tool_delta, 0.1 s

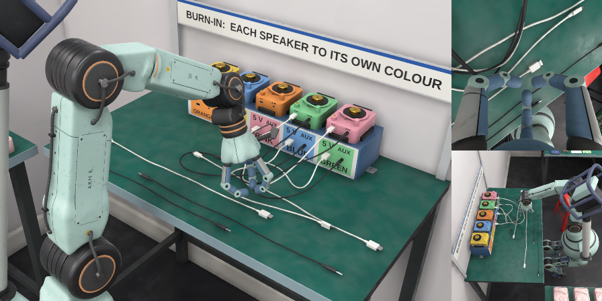R 67 779 1025, 28 93 -22, -15 -18 -97, 19, tips 0 -17 132, 15 9 133, -15 9 133. Base. Camera 828, 0 54 84, 100 -1 0

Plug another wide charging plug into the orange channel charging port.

R492498520499499502499t500500500i500500500m500500500 B500500500
